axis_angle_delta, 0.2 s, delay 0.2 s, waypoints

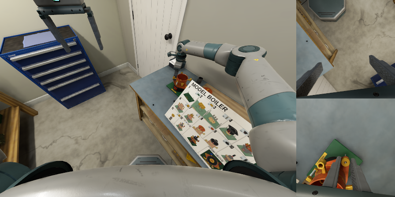R 773 -233 86, 0 0 -100, 91 -42 0, 25. L 567 276 442, 0 0 -100, -16 99 0, 128. Base. Camera 130 0 657, 59 0 -81, 0 -100 0

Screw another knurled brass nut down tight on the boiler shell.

right position: 0.0 0.1 -0.6; rotation: 0.00 0.07 -1.00 1.0; gripper: 0.0
left position: 0.0 0.1 0.0; rotation: -0.57 0.33 -0.75 0.6
base: 0.0 0.0 0.0
